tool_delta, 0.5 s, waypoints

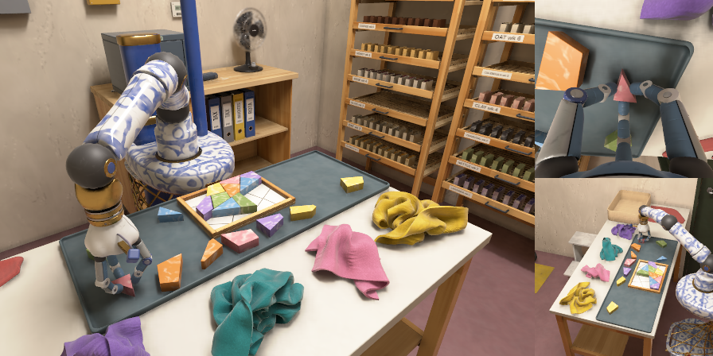R -288 498 500, 0 100 0, -97 0 -25, 21, tips 0 -19 146, 16 9 146, -16 9 146. Base. Camera 531, 0 48 88, 100 1 0

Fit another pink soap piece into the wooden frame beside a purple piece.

R479487453500500485485t500505498i493496496m507497497 B500500500
